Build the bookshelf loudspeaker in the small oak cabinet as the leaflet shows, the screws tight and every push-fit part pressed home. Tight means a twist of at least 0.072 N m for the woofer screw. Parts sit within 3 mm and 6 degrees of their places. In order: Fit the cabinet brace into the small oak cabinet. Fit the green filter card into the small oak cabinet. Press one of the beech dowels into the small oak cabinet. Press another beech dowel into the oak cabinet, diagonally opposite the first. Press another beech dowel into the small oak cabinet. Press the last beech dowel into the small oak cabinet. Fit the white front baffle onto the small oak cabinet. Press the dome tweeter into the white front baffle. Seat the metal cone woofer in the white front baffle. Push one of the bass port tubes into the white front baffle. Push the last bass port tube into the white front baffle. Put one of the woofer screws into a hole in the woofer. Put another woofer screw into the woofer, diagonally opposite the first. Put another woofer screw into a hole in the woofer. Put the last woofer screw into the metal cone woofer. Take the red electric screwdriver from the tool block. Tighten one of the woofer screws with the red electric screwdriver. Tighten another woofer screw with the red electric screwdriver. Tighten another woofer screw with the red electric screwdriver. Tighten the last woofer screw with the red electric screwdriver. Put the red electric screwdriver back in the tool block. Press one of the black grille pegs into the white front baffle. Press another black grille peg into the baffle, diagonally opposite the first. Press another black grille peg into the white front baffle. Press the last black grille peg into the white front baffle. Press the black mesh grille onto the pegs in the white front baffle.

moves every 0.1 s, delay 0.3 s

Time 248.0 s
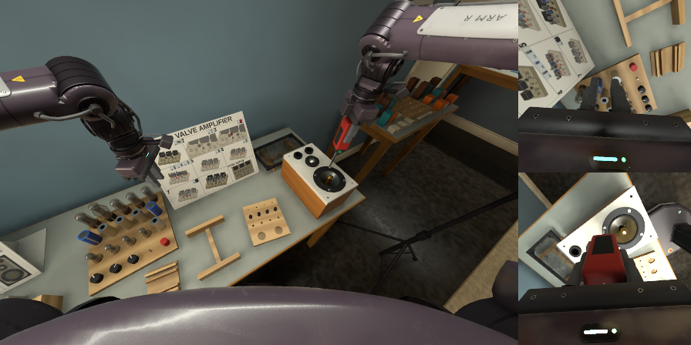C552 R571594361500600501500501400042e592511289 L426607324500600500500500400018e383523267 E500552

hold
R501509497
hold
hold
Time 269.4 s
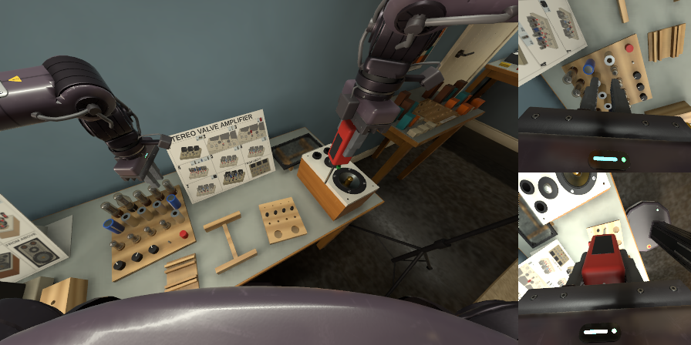C552 R550571324500600500511500401042e598496266 L425607324500600500500500400018e381523265 E500552

B484558542
B483559543
B483560543
B483560543
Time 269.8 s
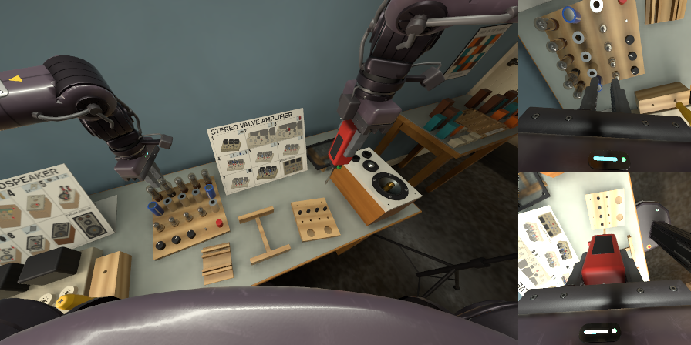C552 R550571324500600500510500401042e598496265 L425607324500600500500500400018e382523265 E500552

B484558542
B484555541
B485552539
B487548535
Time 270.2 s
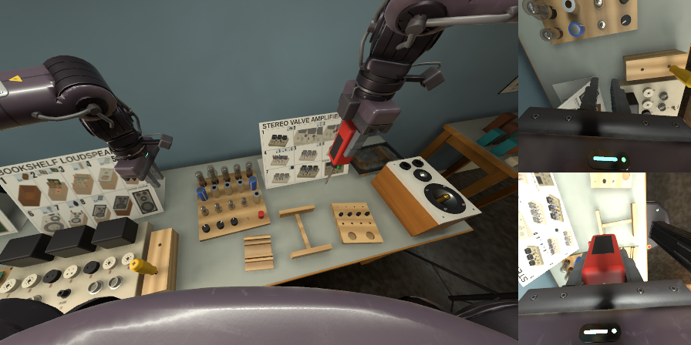C552 R551571324500600500511500401042e599496265 L426607324500600500500500400018e383523265 E500552

B489544531
B490538527
B492531523
B494524518
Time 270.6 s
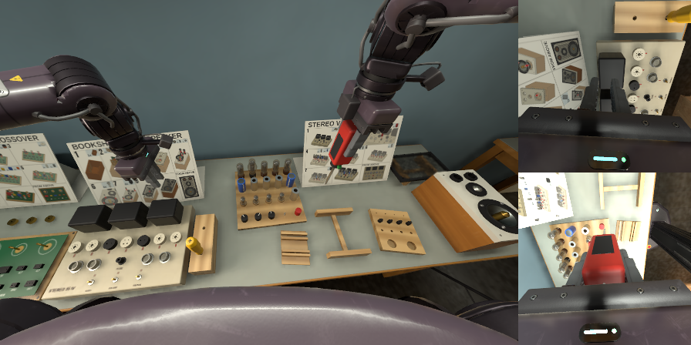C552 R551571324500600500511500401042e600497266 L426607324500600500500500400018e383523266 E500552

B496517512
B498509506
hold
hold
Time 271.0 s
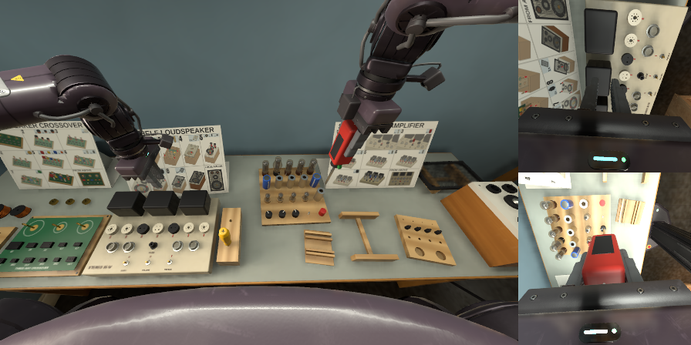C552 R551571324500600500510500401042e601497266 L426607324500600500500500400018e384523266 E500552

hold
hold
hold
hold
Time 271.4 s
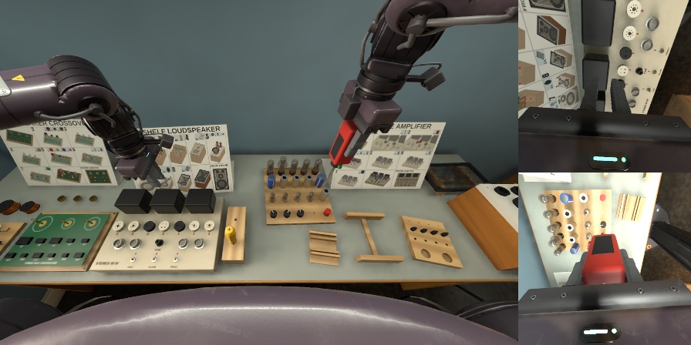C552 R551571325500600500510500401042e599497266 L426607324500600500500500400018e383522266 E500552

hold
hold
hold
R492499497500495500500
